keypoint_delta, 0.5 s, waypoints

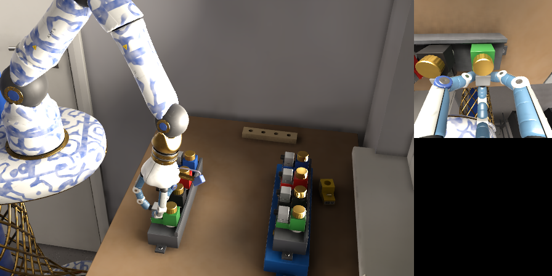R -129 852 917, -21 98 -3, -64 -16 -75, 24, tips 0 -21 146, 17 11 145, -16 8 146. Base. Camera 1758, 0 58 82, 100 0 0

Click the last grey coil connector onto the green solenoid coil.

R500499500490497489509502511t500507497i494493497m504498498 B500500500
